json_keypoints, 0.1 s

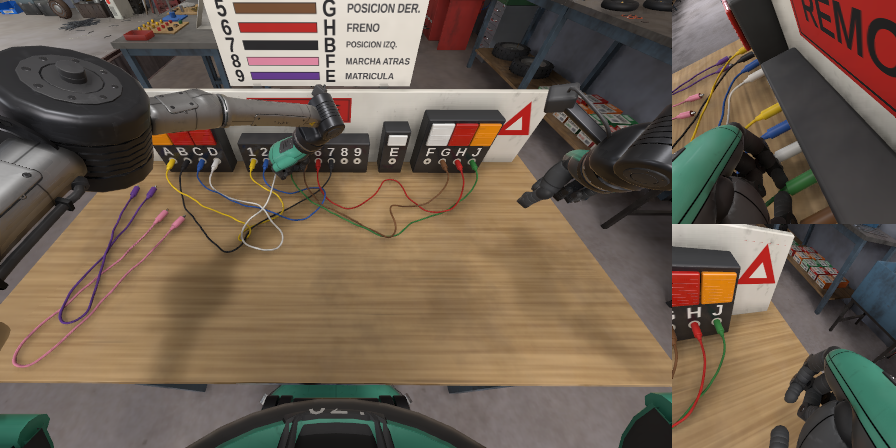R 436 -349 137, 20 16 -97, 64 -77 0, 13, tips 17 27 106, 17 67 108, 6 43 74, -10 40 66, -21 39 60. L 628 118 33, 25 -2 -97, -2 -100 2, 0, tips 16 -37 106, 18 -56 110, 7 -45 63, -10 -43 56, -22 -41 51. Base. Head 0 46. Camera 128 0 450, 61 0 -79, 0 -100 0
{"right": {"points": [411.9, -368.4, 253.4, 425.3, -336.3, 137.4, 446.3, -361.4, 137.5], "thumb": [17.5, 27.3, 106.0], "index": [17.2, 66.6, 107.9], "middle": [6.4, 43.3, 73.8], "ring": [-9.8, 40.4, 66.0], "little": [-21.3, 39.2, 59.7]}, "left": {"points": [597.4, 120.8, 148.6, 627.8, 108.2, 32.7, 628.1, 128.2, 32.4], "thumb": [16.1, -37.4, 105.6], "index": [18.3, -55.6, 110.1], "middle": [6.6, -44.9, 62.6], "ring": [-9.8, -42.7, 55.9], "little": [-21.9, -41.5, 50.5]}, "base": [0.0, 0.0, 0.000], "head": [0.000, 0.799]}

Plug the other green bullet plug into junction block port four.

{"right": {"points": [412.1, -368.3, 253.4, 425.5, -336.2, 137.4, 446.5, -361.2, 137.5], "thumb": [17.6, 27.3, 106.0], "index": [17.1, 66.4, 107.8], "middle": [6.4, 43.6, 73.7], "ring": [-9.8, 40.5, 65.9], "little": [-20.7, 39.4, 59.0]}, "left": {"points": [597.8, 120.5, 147.9, 628.1, 107.9, 32.1, 628.4, 127.9, 31.7], "thumb": [16.1, -34.9, 105.6], "index": [18.3, -57.5, 110.1], "middle": [6.6, -44.7, 62.8], "ring": [-9.9, -42.9, 55.8], "little": [-21.2, -40.7, 51.2]}}
